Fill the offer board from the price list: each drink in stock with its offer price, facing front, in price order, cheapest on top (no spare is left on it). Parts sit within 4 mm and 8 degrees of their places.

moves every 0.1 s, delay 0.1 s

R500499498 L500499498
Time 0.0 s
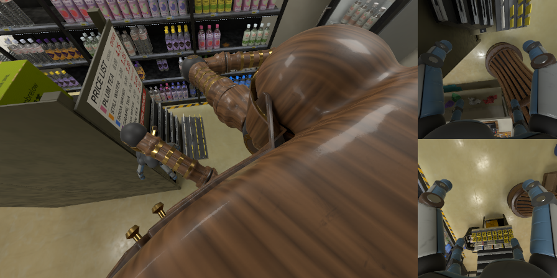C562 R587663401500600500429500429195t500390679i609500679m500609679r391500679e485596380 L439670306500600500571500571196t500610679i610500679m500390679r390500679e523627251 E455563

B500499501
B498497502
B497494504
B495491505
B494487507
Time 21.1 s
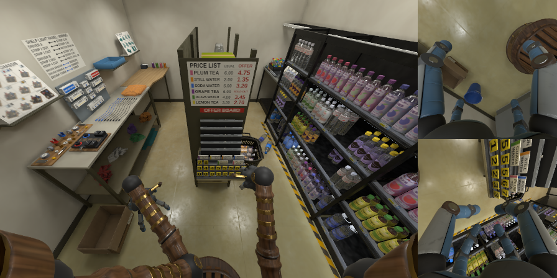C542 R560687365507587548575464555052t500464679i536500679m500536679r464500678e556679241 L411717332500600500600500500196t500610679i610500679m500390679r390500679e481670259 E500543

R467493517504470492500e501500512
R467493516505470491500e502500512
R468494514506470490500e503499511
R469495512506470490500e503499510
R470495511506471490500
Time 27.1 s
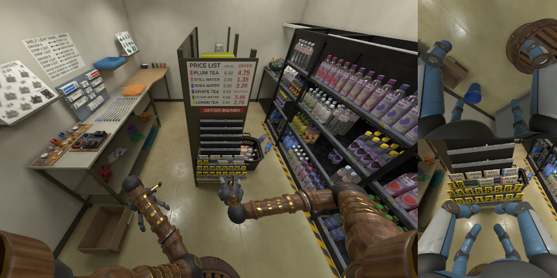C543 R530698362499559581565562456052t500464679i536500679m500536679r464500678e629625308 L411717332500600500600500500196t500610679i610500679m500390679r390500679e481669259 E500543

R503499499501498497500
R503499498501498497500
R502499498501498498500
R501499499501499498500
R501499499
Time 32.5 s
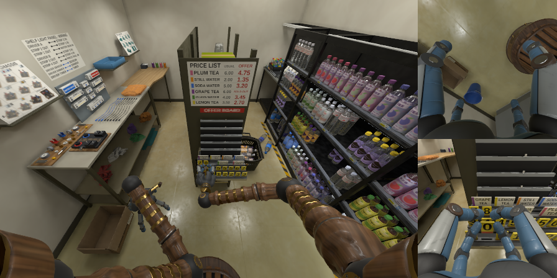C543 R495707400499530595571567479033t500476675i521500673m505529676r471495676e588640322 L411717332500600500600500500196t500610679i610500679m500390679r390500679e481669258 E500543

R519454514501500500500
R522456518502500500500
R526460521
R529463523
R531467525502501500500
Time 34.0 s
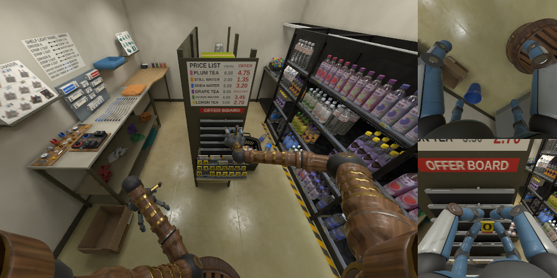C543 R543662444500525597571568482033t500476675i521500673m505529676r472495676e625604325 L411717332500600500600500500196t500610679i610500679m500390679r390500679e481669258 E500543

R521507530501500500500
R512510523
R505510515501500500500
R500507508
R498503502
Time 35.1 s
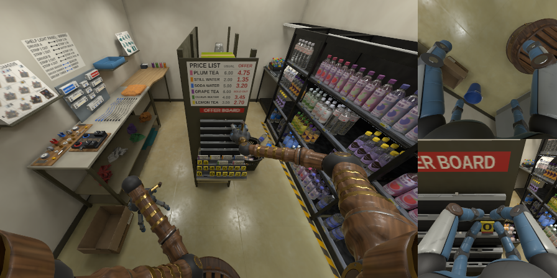C543 R554667460500523597571569484033t500476675i521500673m505529676r472495676e622605326 L411717332500600500600500500196t500610679i610500679m500390679r390500679e481669258 E500543

hold
R500498498
hold
hold
R499499500498500500500
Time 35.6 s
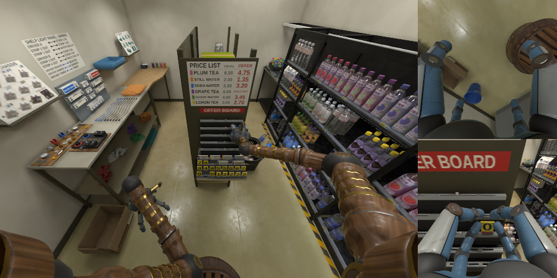C543 R554667460500523597571569484033t500476675i521500673m505529676r472495676e622605326 L411717332500600500600500500196t500610679i610500679m500390679r390500679e481669258 E500543

R500500501496500499500
R500502501
R500503501
R499504500
R499504499
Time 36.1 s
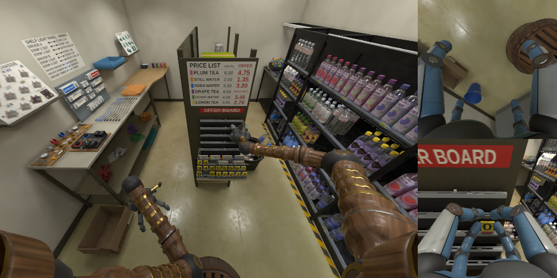C543 R554669461500527596571568481033t500476675i521500673m505529676r472495676e621604327 L411717332500600500600500500196t500610679i610500679m500390679r390500679e481669258 E500543

R499505499
R499506499
hold
R499501498
hold
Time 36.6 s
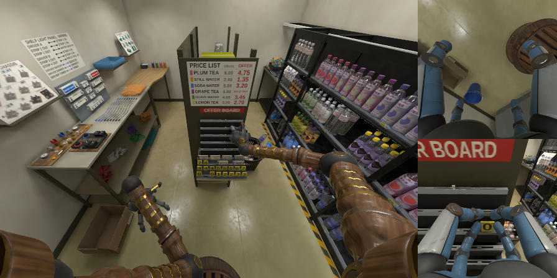C543 R554672461500527596571568481033t500476675i521500673m505529676r472495676e620606327 L411717332500600500600500500196t500610679i610500679m500390679r390500679e481669258 E500543

hold
hold
hold
R499498499
hold
hold
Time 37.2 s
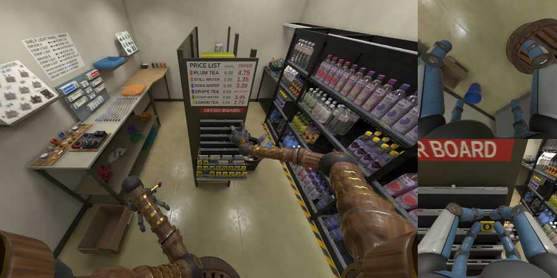C543 R554672461500527596571568481033t500476675i521500673m505529676r472495676e620606327 L411717332500600500600500500196t500610679i610500679m500390679r390500679e481669258 E500543

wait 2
R500498499t500499500i501500500m496492497r507504497
R500497498t500495502i506500503m496497499r502504499
R499496494t500490504i512500505m496504502r495504502
R498496489t500490503i513500505m496507502r493504502
R495498483499500500500t500492502i510500503m496507502r493505502
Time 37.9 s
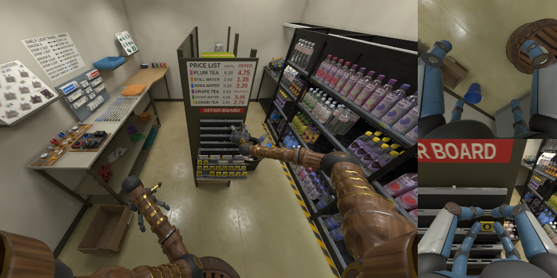C543 R554671460500527596571568481042t500470677i528500677m503531677r469497677e621605327 L411717332500600500600500500196t500610679i610500679m500390679r390500679e481669258 E500543

R490503477
R483510470499500500500m499502501r498501501
R477516465498500500500
R474520463
R472522463499500500500
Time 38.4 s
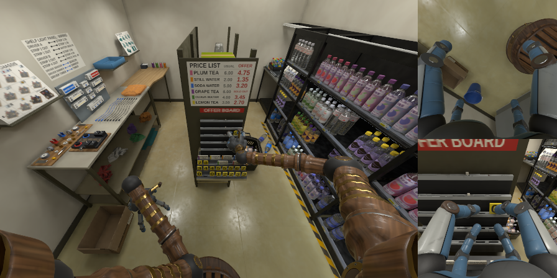C543 R546676445500530596571567479053t500464679i536500679m500536679r464500679e623608324 L411717332500600500600500500196t500610679i610500679m500390679r390500679e481669258 E500543

R471524462499500500500
R471523463499500500500
R471524463499500500500
R471525464499500500500
R471526464499500500500
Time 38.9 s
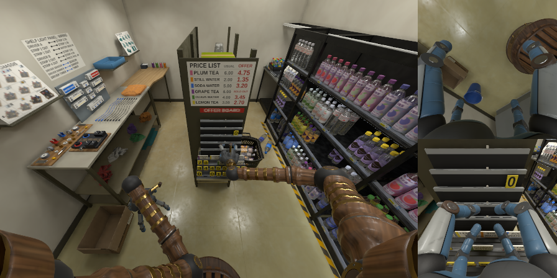C543 R530691423499532595571567478053t500464679i536500679m500536679r464500679e617622320 L411717332500600500600500500196t500610679i610500679m500390679r390500679e481669258 E500543

R471526465499500500500
R471527465498500499500
R471528465
R472527467499500500500
R473527469499500500500
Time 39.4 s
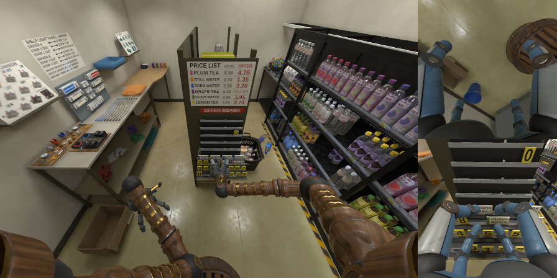C543 R516705406499534594571566476053t500464679i536500679m500536679r464500679e608633318 L411717332500600500600500500196t500610679i610500679m500390679r390500679e481669258 E500543

R477524475499501500500
R481520481498500500500
R488515489498500500500
R494510495
R498505498
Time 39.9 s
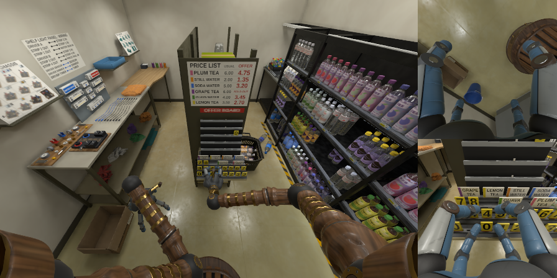C543 R507717396500536593571566474053t500464679i536500679m500536679r464500679e597643315 L411717332500600500600500500196t500610679i610500679m500390679r390500679e481669259 E500543

hold
hold
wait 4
R500500499
hold
R500499499
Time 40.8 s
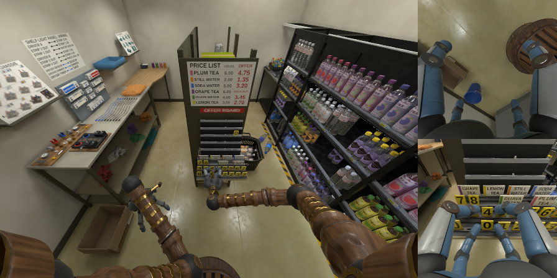C543 R506718396500537593571566474053t500464679i536500679m500536679r464500679e597643315 L411717332500600500600500500196t500610679i610500679m500390679r390500679e481669259 E500543

hold
R500500500
R500503505499500500500
R499505510
R500505510e494503500
R500505507t500502500i498500500m500496500r503500500
Rt500501500m500497499r503500499
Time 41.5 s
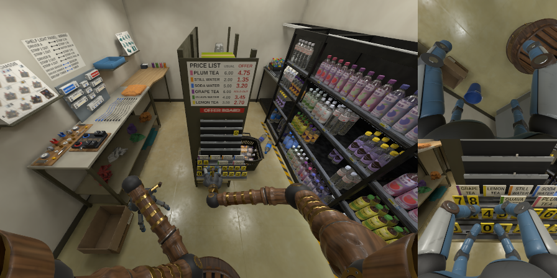C543 R506720400500538593571565474053t500464679i536500679m500536679r464500679e596643315 L411717332500600500600500500196t500610679i610500679m500390679r390500679e481669258 E500543

R500500500t500504498i494500497m500493497r507500497
Rt500504498i493500497m501493497r507500497
R500500499r507500497
R500500499t500503499i496500499m499493497r507501497
R500500498t500503499i496500499m498493497r507502497
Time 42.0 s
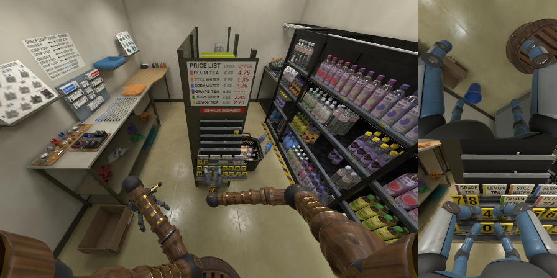C543 R506721401500538593571565474043t500469677i529500676m502531678r468498677e595644315 L411717332500600500600500500196t500610679i610500679m500390679r390500679e481669258 E500543

R499498497503500500500t500503499i496500499m498492497r508502497
R499495496505500500500t500503499i496500498m497492496r509503496
R500491495505500500500t500503499i496500498m497491496r510503496
R501486496504501500500i496500498m496490496r510504496
R501479499i498500499m496491496r510504496
